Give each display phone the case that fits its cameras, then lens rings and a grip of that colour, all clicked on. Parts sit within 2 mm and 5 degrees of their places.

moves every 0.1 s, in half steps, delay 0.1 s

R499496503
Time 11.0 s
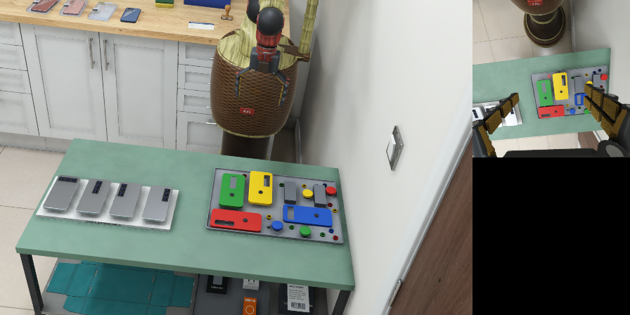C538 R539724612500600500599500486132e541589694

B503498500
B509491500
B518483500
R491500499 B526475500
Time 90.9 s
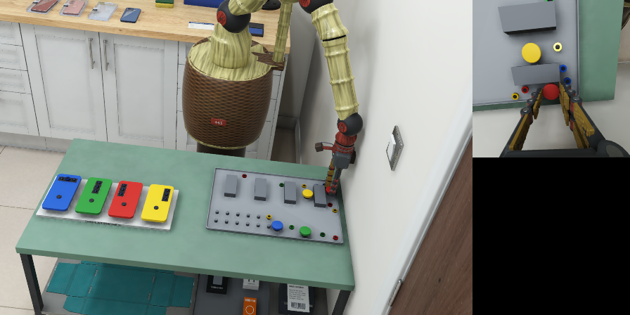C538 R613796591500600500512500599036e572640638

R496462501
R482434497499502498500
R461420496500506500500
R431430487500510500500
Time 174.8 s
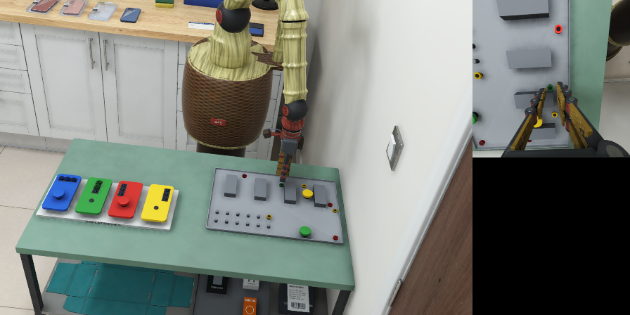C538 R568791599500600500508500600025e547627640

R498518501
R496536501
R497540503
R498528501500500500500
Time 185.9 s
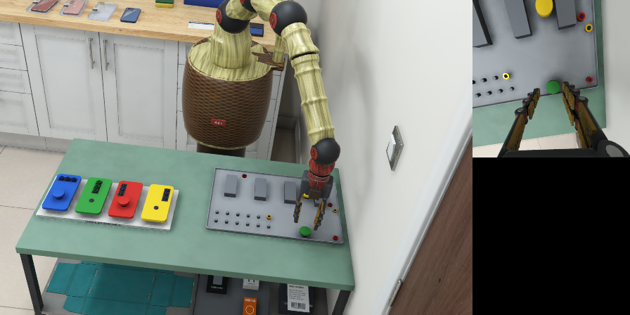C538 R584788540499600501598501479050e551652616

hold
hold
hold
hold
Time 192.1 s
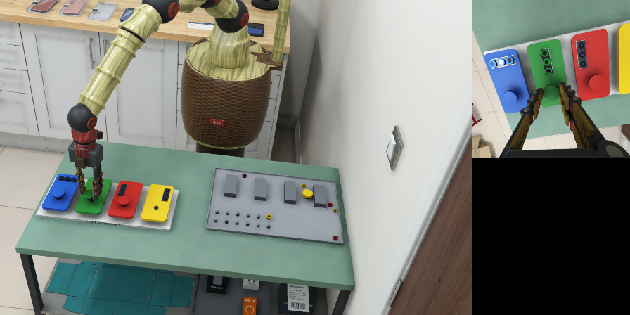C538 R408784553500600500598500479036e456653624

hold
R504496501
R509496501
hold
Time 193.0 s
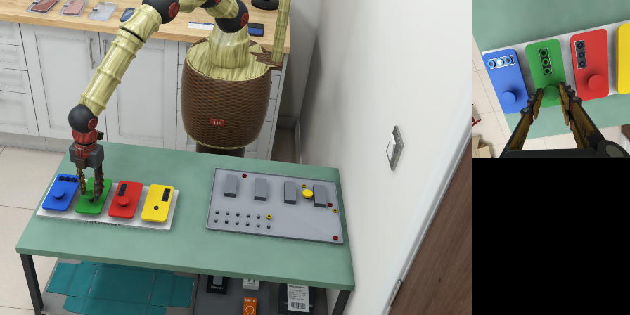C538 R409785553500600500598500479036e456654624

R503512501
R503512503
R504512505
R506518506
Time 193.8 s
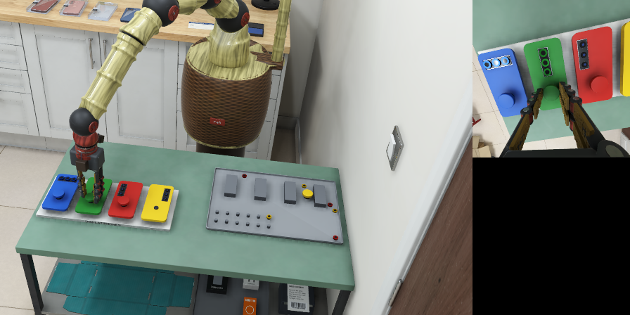C538 R409788553500600499598500479036e456656623

hold
R506512504
R503504503502500499510
hold
R503502503
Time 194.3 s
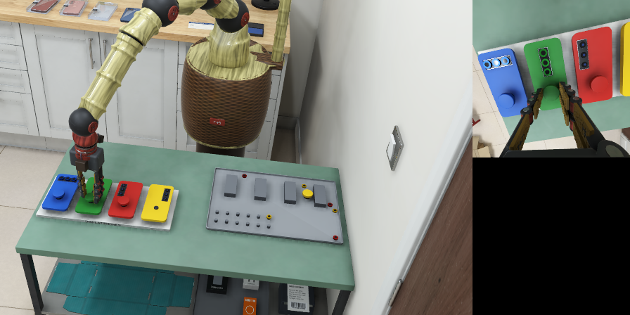C538 R409788553500600500598500479036e456656623

hold
R503496503
hold
R503490503
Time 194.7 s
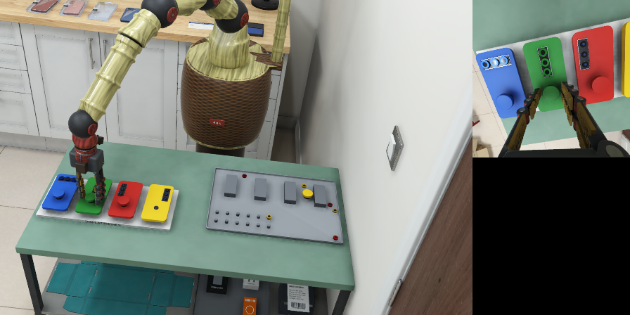C538 R409789553500600500598500479046e456656623

R503478501
R508464504500500500481
R534452514500502500500
R567452531
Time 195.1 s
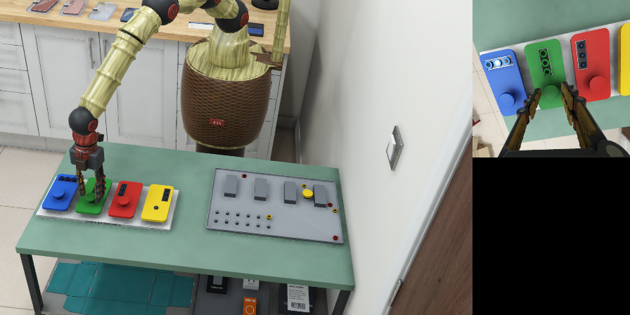C538 R409785553500600500598500479046e457653624

R593466539500504500500
R605482546
R608496547502504499500
R605498546
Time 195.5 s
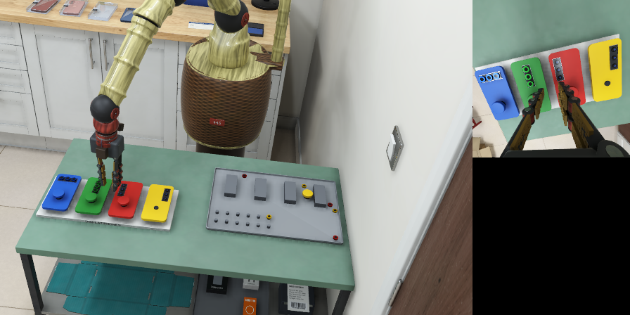C538 R426779560500600500597500476028e466639629

R605498546499504498500
R605496546499504498500
R606496548501504497500
R607496545501504497500
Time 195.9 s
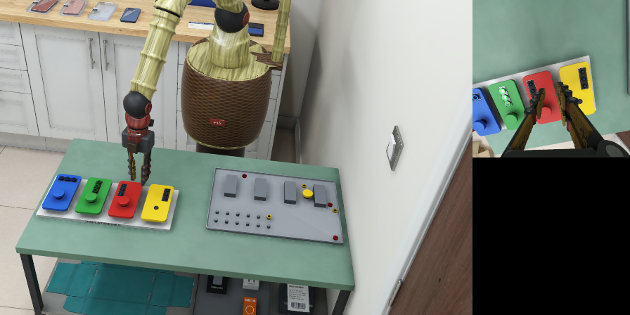C538 R451779571499600499596500473027e480628633

R607498545
R605498546500504500500
R605498546
R605496546501504497500
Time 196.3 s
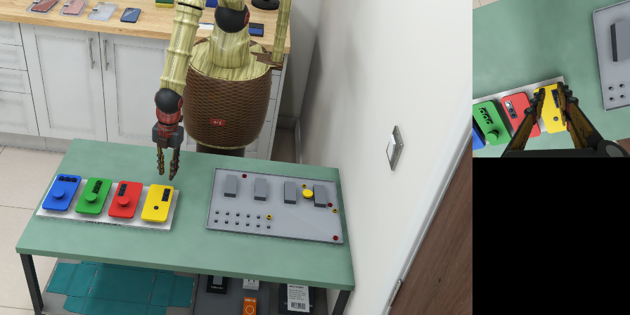C538 R473779580499600499596501471027e492621637

R605496546501504497500
R603498547501504497500
R603498547
R603498547499504498500
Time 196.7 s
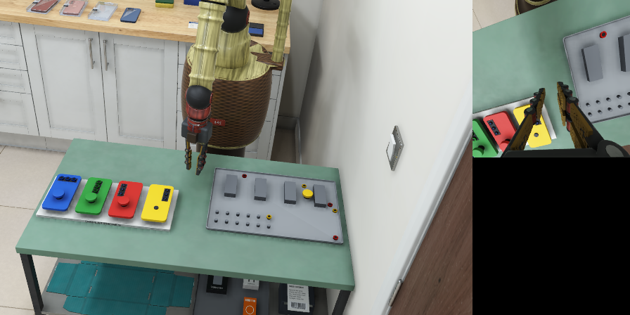C538 R492779588499600500595501468027e501618640

R605498546499504498500
R605500546501504497500
R603506545501504497500
R599516546
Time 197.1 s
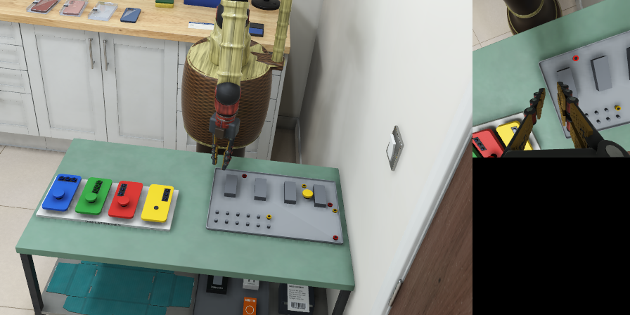C538 R517779599499600500594501466027e517615644

R588532539499502498500
R571544532499502498500
R542544520501502496500
R518534509
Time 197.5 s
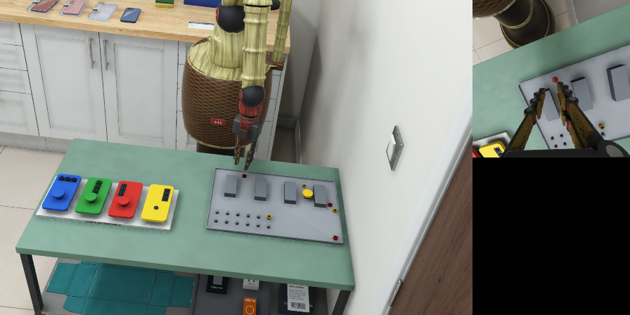C538 R533786606498600500593501464027e526619643

R503516501
hold
Re506502486
hold
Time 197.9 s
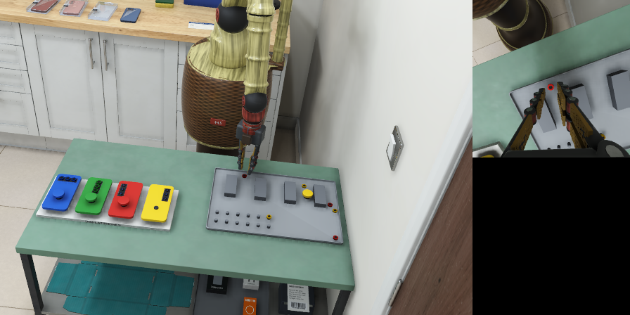C538 R535790606500600500593500464027e527622640

hold
hold
hold
R496498501
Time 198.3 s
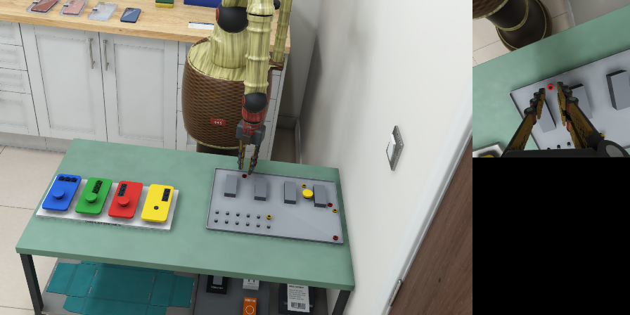C538 R535790606500600500593500464027e527622640

R494498502
hold
hold
R499496503
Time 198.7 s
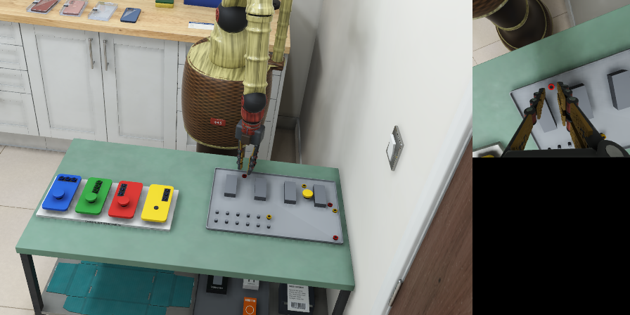C538 R535790606500600500593500464027e527622640

hold
R499506503500504500500
R499526503500508500500
R497538503500510500500
R498534501
R499522503
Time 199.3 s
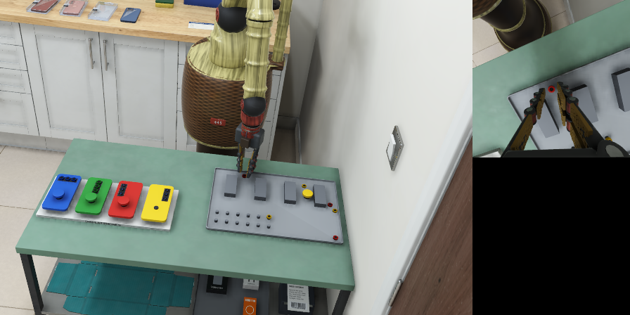C538 R535796607500600500591500459027e528627635

R499508503
hold
hold
R499498503
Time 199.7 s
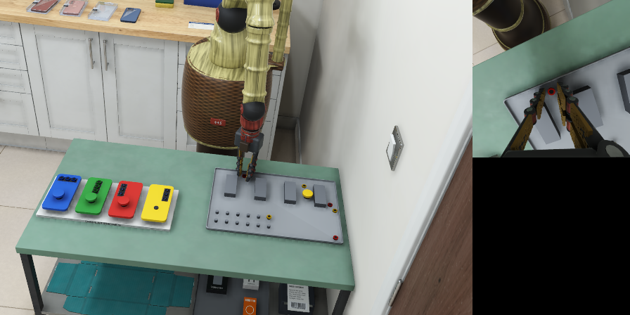C538 R535799606500600500591500459027e528628635

R499498503500500500473
hold
hold
hold
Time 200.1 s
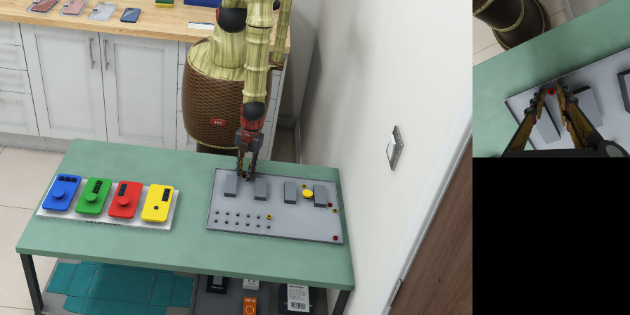C538 R535799606500600500591500459027e528628635

hold
hold
hold
hold
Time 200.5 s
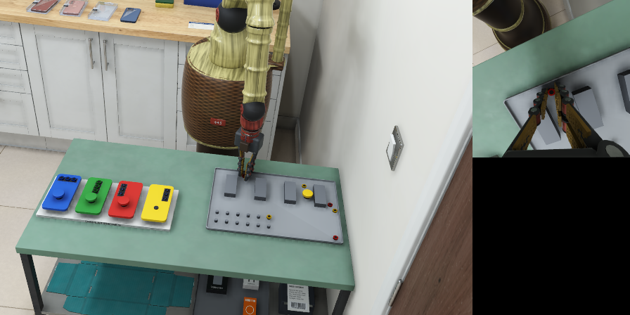C538 R535799607500600500591500459015e528629635

hold
hold
R499482503
R496462501
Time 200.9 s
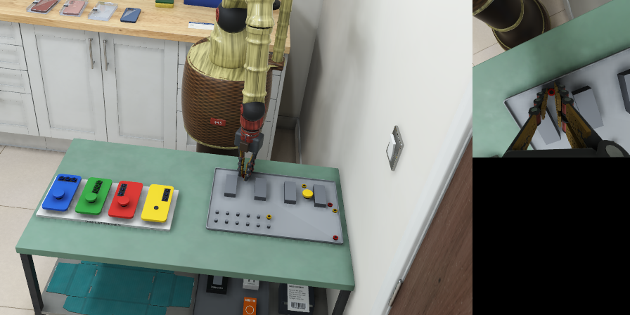C538 R535799607500600500591500459015e528628635

R482436495500498500500
R463420489500496500500
R434432479500494500500
R410458468501492502500
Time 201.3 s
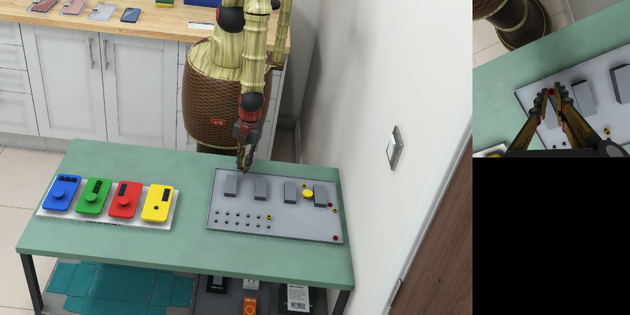C538 R531788605500600500592499460015e524620641

R395482462501490502500
R392492459501490502500
R391498462501488502500
R391498462501488502500
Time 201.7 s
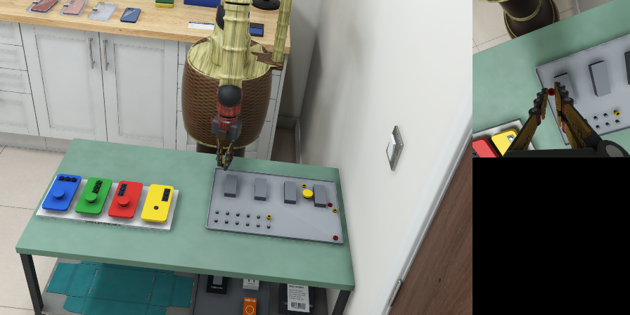C538 R512782598501600500594499466015e511617641

R391498462499490503500
R392498464499490503500
R391498462499488503500
R389498462499488503500
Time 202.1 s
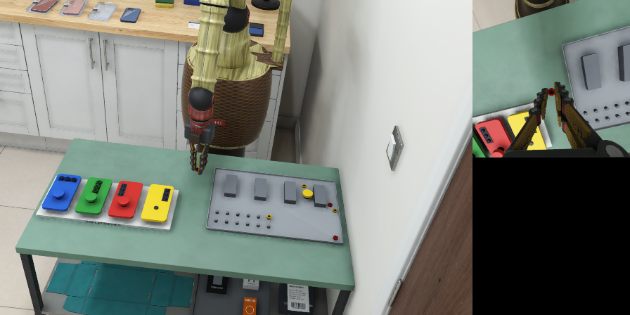C538 R490782590501600500596499474015e498620638

R391500462501490502500
R391498462501490502500
R390498460499490503500
R391498462499488503500
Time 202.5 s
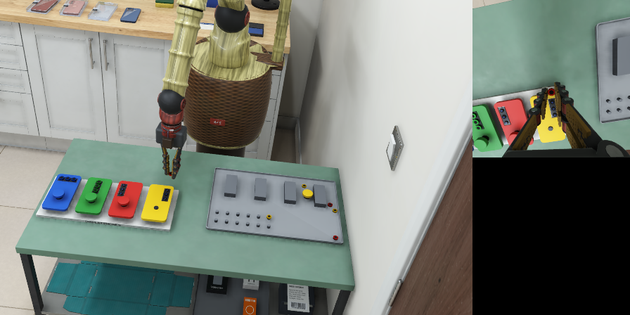C538 R464782580501600501598499482015e483626635

R393500463499488503500
R395502462499490503500
R402508464499490503500
R414512469499492503500
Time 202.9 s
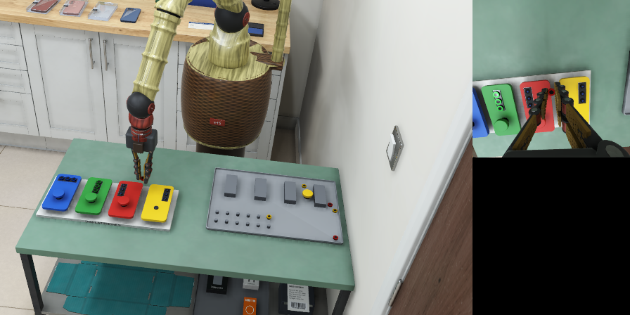C538 R442783572501600500599499490015e471634631

R441516479501494502500
R467516490
R491510497498498501500
hold
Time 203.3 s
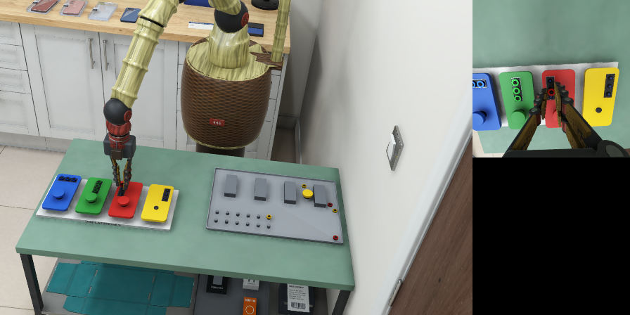C538 R431787568500600501600500494015e466639629

hold
hold
hold
hold
